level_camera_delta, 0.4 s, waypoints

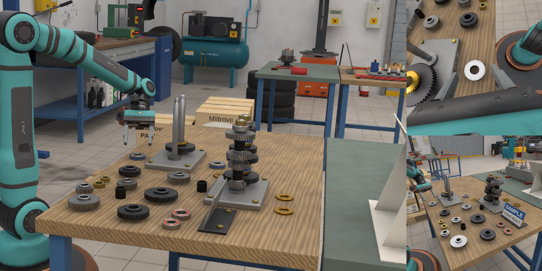R -211 480 1916, 3 71 -71, -100 0 -4, 75. Base. Camera 536, 1 23 97, 100 -5 0

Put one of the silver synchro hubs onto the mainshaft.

R502536477500500500500 B500500500
